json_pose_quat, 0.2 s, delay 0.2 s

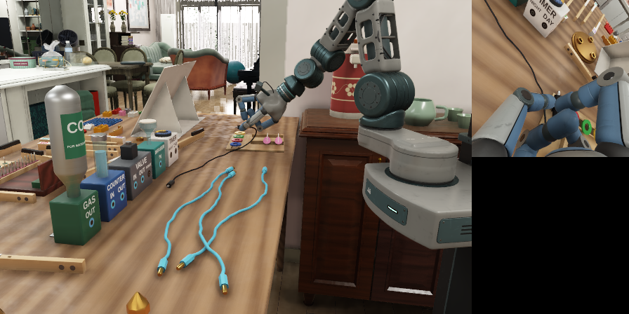R 404 -430 91, 71 -25 -66, -34 -94 0, 6, tips 0 -2 153, 21 0 125, 0 23 163, 23 0 99. Base. Camera 616 820 380, -14 -95 -29, -99 15 0
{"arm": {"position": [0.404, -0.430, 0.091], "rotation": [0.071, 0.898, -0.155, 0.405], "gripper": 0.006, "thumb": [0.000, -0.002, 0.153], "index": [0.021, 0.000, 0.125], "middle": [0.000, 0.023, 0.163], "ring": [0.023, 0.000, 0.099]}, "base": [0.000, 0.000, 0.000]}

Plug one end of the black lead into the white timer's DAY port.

{"arm": {"position": [0.421, -0.400, 0.067], "rotation": [0.110, 0.867, -0.228, 0.430], "gripper": 0.000, "thumb": [0.000, 0.005, 0.148], "middle": [0.000, 0.009, 0.157], "ring": [0.024, 0.000, 0.098]}}
